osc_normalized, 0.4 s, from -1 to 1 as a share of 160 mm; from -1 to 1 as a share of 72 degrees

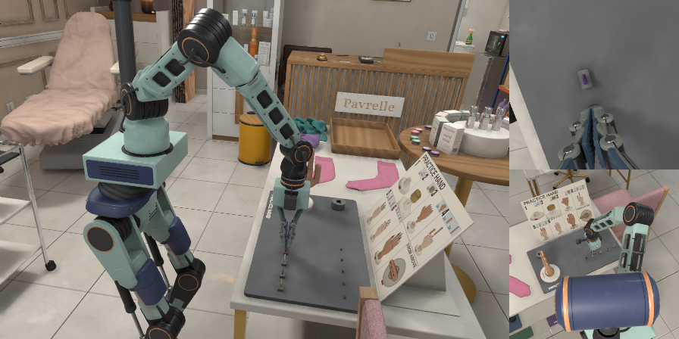R 473 -92 54, 0 -1 -100, 100 1 0, 1. Base. Camera 497 -1003 693, -13 90 -42, 99 16 5

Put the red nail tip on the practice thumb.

[0.013, 0.038, 0.137, 0.000, 0.000, -0.030, 1.00, 0.000, 0.000, 0.000]
